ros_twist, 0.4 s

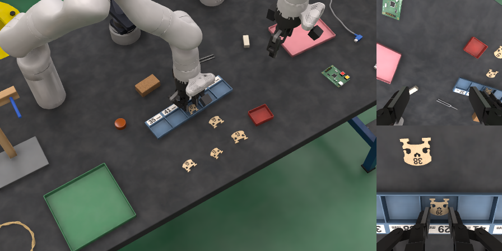R 379 -27 33, 0 0 -100, -3 -100 0, 27. L 485 221 202, -10 -3 -99, 31 -95 0, 85. Camera 1113 -546 1303, -45 31 -84, 63 78 -5

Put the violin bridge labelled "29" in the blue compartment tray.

right_twist: {linear: {x: 0.000, y: 0.000, z: 0.117}, angular: {x: -0.01, y: 0.01, z: 0.00}}
right_gripper: {position: 0.052}
left_twist: {linear: {x: 0.000, y: 0.000, z: 0.000}, angular: {x: 0.00, y: 0.00, z: 0.00}}
left_gripper: {position: 0.085}
